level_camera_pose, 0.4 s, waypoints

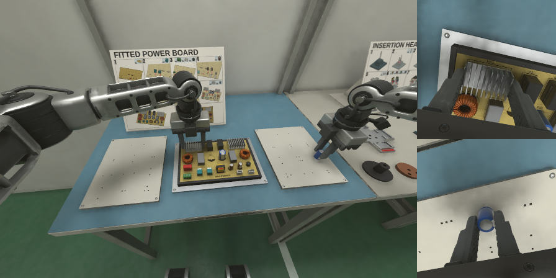R 379 389 320, 0 100 0, 10 0 -100, 21. L -53 382 349, 0 100 0, 99 0 10, 57. Base. Head -2 46. Camera 429, 0 72 70, 100 0 0
R595597330500600500510500400021 L487596337500600500599500510057 B500500500 E500500

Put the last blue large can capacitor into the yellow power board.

R595597330500600500510500400000 L487597337500600500600500510047
